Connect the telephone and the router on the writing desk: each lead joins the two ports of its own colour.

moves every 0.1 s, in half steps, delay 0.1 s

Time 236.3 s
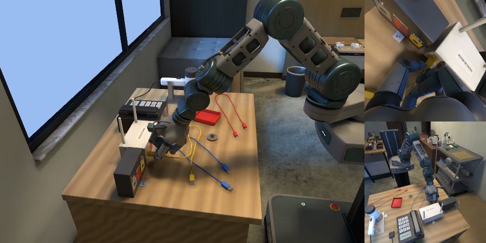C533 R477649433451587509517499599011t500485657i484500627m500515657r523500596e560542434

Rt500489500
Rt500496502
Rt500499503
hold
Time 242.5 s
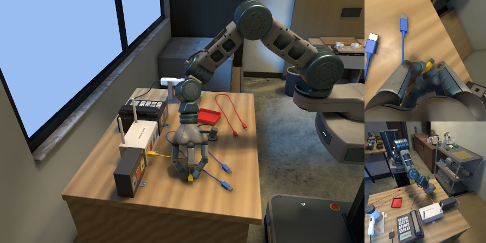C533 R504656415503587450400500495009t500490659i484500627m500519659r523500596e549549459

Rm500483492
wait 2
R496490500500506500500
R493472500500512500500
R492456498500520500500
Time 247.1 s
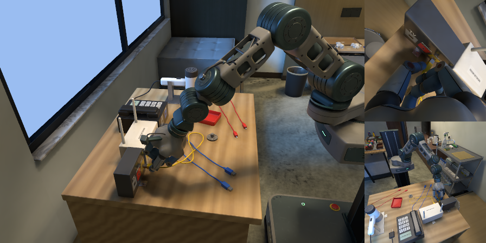C533 R475647416452587510518498598009t500491659i484500627m500519659r523500596e560545423

R485502505
R484500504
R488502505
hold
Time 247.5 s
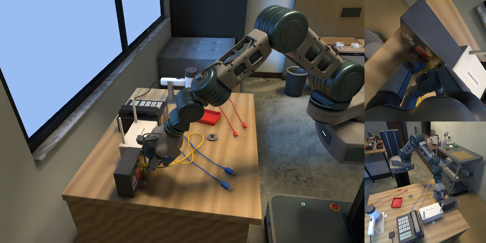C533 R473647417452587511518498598009t500491659i484500627m500519659r523500596e559547423

hold
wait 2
Rt500488499m500504500
Rm500506500
Rt500488498m500508500
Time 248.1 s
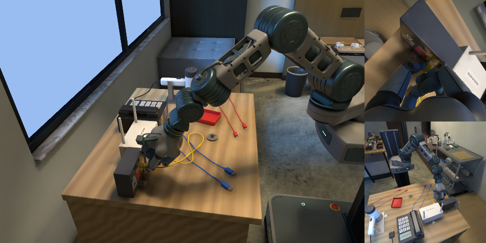C533 R472647417452587511518498598011t500490659i484500627m500519659r523500596e559547423

Rt500487500m500505500
Rt500494500m500501499
R500500500t500498501m500498499
Rt500502500
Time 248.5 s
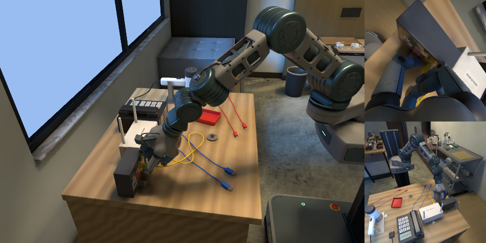C533 R471647418451587511518498598033t500474658i484500627m500526659r523500596e558547424

Rm500499499
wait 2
R511502502498500499500
R520506502497498501500
R521506503497498501500
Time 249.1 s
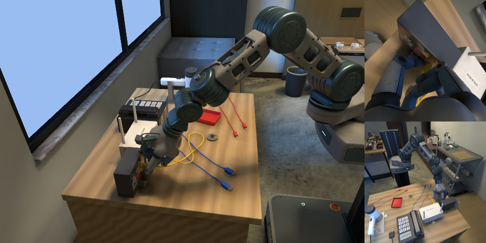C533 R472648417452587510518498598029t500476658i484500627m500524658r523500596e559547424

R519506504497498501500
R512504503
hold
hold
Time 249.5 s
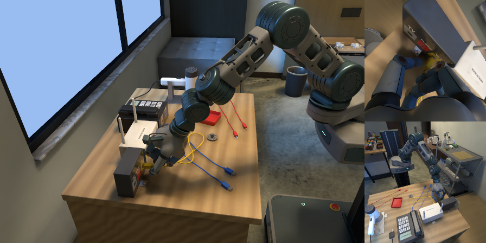C533 R476649418451587508516500599029t500476658i484500627m500524658r523500596e560545425

hold
Rt500513500m500492501
hold
Rm500492500
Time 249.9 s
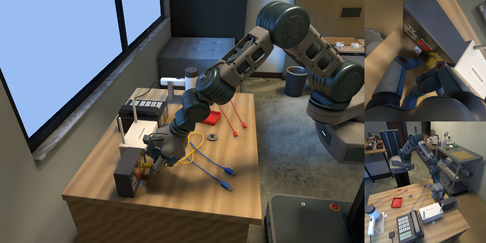C533 R476649418451587508516500599021t500481658i484500627m500521658r523500596e560545425

Rt500504499m500492499
hold
hold
Rm500497499
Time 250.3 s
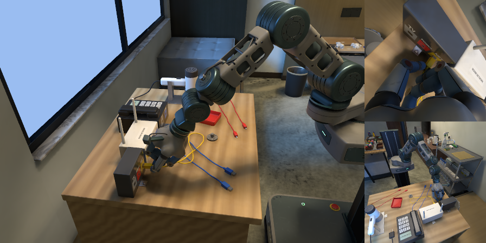C533 R476649418451587508516500599006t500488658i484500627m500513658r523500596e560545425

Rm500496499
Rm500495498
Rm500495498
hold
Rt500502499
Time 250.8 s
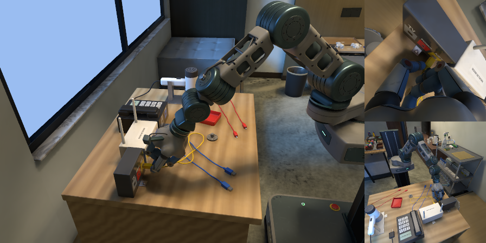C533 R476649418451587508516500599005t500488658i484500627m500511658r523500596e560545425

Rm500497498
R495500501t500503499m500497497
R489500503m500498497
R485498505
R483498506t500499500m500500501
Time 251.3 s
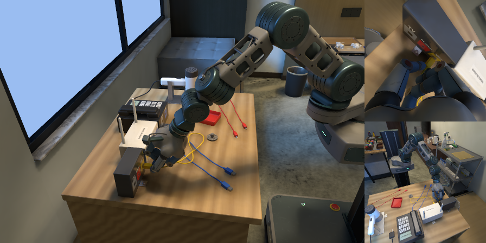C533 R476649418451587508516500599004t500489657i484500627m500512657r523500596e560545425

R477498508m500499502
R474498508t500497501m500496501
Rm500496501
R483498506m500498501
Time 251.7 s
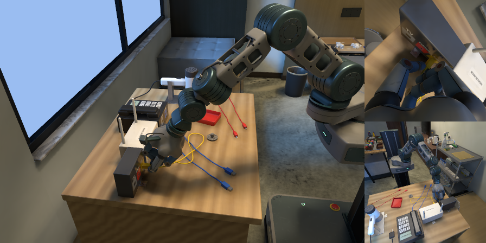C533 R474649418452587508516500599004t500488657i484500627m500511658r523500596e559546425

R483498506t500500501
R482498503
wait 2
R486500504
R492500502
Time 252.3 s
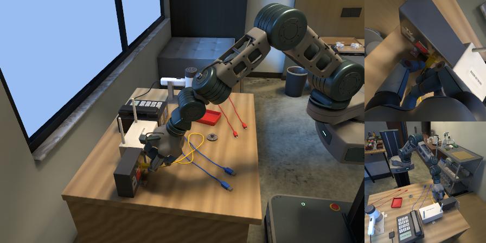C533 R474649418452588508516500599004t500487658i484500627m500510659r523500596e559546425

R497500501
R502502501t500502499m500502499
Rt500504497m500507500
Rt500505496m500509500
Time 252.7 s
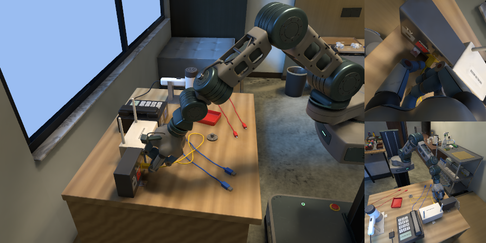C533 R474649418451587508516500599005t500487659i484500627m500511659r523500596e559545425

R499500502t500506496m500509500
Rm500499499
Rt500494498m500505499
Rt500488498
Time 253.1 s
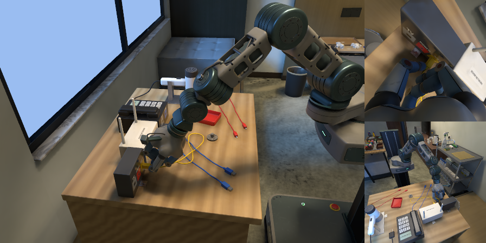C533 R474649418451587508516500599009t500490656i484500627m500518658r523500596e559545425

Rt500488497m500505499
Rt500487501m500502500
Rt500495503
Rt500499504
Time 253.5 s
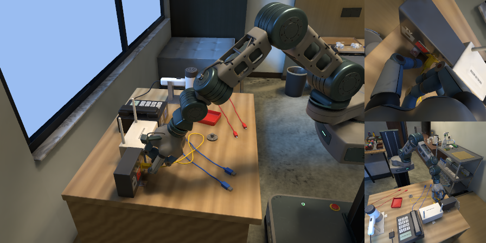C533 R474649418451587508516500599028t500475654i484500627m500522657r523500596e559545425

hold
hold
hold
hold
R510484499
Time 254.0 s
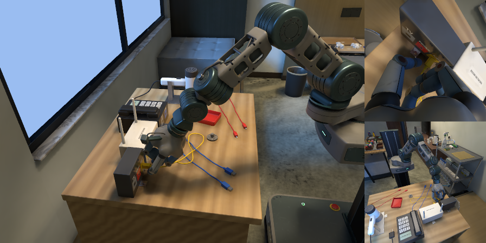C533 R474649418451587508516500599027t500476658i484500627m500522658r523500596e560545425

R520468498500498500500
R532456497500488500500
R537456500500478500500
R536468505500470500500
